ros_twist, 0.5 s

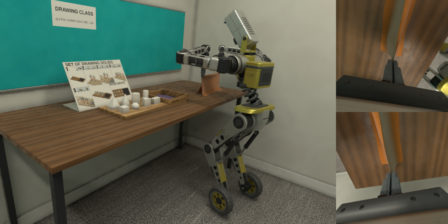R 488 -248 155, 0 0 -100, 95 32 0, 2. L 384 60 156, 0 0 -100, -95 -31 0, 2. Base. Camera -960 1398 437, 76 -57 -31, -59 -81 5

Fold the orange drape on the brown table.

right_twist: {linear: {x: 0.067, y: 0.024, z: 0.042}, angular: {x: 0.01, y: -0.01, z: 0.00}}
right_gripper: {position: 0.000}
left_twist: {linear: {x: 0.066, y: 0.022, z: 0.043}, angular: {x: 0.00, y: 0.00, z: 0.00}}
left_gripper: {position: 0.000}
cmd_vel: {linear: {x: 0.000, y: 0.000}, angular: {z: 0.000}}
